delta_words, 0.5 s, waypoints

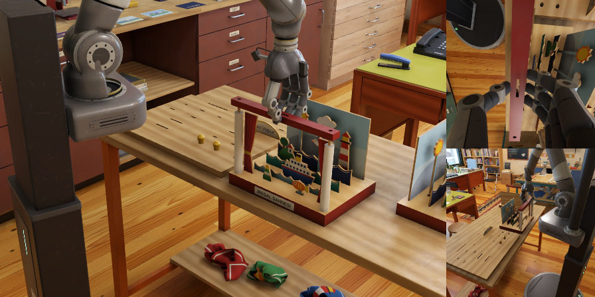R 162 647 1537, 3 100 3, 68 -4 74, 24, tips 0 -30 175, 30 17 178, 0 17 178, -30 16 178. Base. Camera 917, 0 44 90, 100 0 0

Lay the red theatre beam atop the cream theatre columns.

R down 21 tipaway 0 close 14t500531487i500484494m500484493r500484493 B501500500
